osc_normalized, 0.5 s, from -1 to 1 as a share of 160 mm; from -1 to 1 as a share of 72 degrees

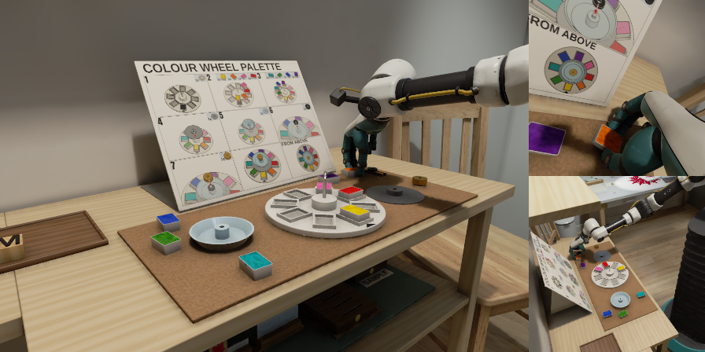R 417 -669 26, 0 0 -100, 60 -80 0, 27, tips 15 25 124, 24 67 125, 6 67 125, -10 40 66, -22 39 59. Base. Camera 236 162 256, 43 -86 -29, -89 -45 -1

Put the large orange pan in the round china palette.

[-0.027, 0.087, 0.186, 0.009, 0.002, -0.019, 0.84, 0.011, 0.129, -0.045, -0.010, -0.073, -0.025, -0.005, -0.073, -0.025, 0.001, -0.001, -0.032, 0.008, 0.007, -0.025, 0.000, 0.000, 0.000]
